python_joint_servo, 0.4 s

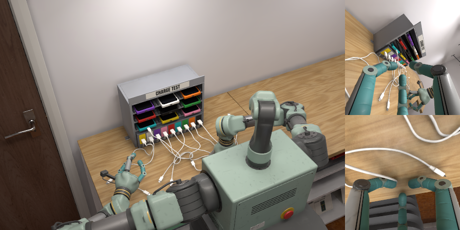R joints 62 34 -81 124 107 -119 -100, 372 -121 4, 0 0 -100, -69 -73 0, 28, tips 0 -22 133, 19 11 133, -19 11 133. L joints 45 79 -91 129 -74 -42 -26, 445 244 150, 82 -58 0, 0 0 100, 30, tips 0 25 145, 18 -11 145, -19 -11 145. Torso joints 392. Base. Camera -544 495 1253, 69 -30 -66, -42 -91 -3
right.servo_j([1.083, 0.598, -1.415, 2.167, 1.865, -2.078, -1.739])
right.gripper.move(0.028)
right.move_thumb(0.000, -0.022, 0.133)
right.move_index(0.019, 0.011, 0.133)
right.move_middle(-0.019, 0.011, 0.133)
left.servo_j([0.786, 1.387, -1.590, 2.248, -1.289, -0.741, -0.460])
left.gripper.move(0.030)
left.move_thumb(0.000, 0.025, 0.145)
left.move_index(0.018, -0.011, 0.145)
left.move_middle(-0.019, -0.011, 0.145)
torso.move(0.392)
base.move(0.000, 0.000, 0.000)

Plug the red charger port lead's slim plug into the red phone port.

right.servo_j([1.093, 0.598, -1.415, 2.170, 1.876, -2.080, -1.735])
right.gripper.move(0.029)
right.move_middle(-0.019, 0.012, 0.133)
left.gripper.move(0.044)
left.move_thumb(0.000, 0.030, 0.147)
left.move_index(0.026, -0.015, 0.146)
left.move_middle(-0.026, -0.015, 0.147)
